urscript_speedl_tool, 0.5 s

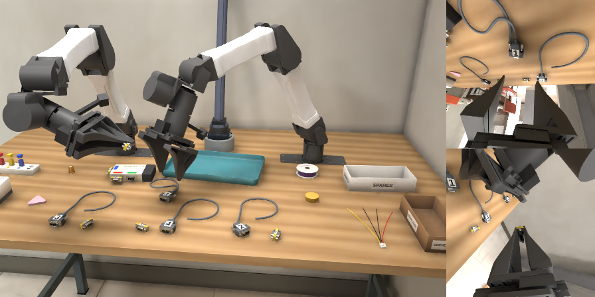R -206 319 785, 89 41 -20, 40 -91 -11, 12. L -130 433 871, -34 87 -35, 77 5 -64, 60. Camera 519, 0 39 92, 100 1 0

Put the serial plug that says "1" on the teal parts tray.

speedl(in_tool([0.004, 0.001, -0.001, -0.01, 0.01, 0.01]), a=5) # right
rq_move(231) # right
speedl(in_tool([0.063, -0.024, 0.071, -0.29, 0.27, -0.23]), a=5) # left
rq_move(52) # left
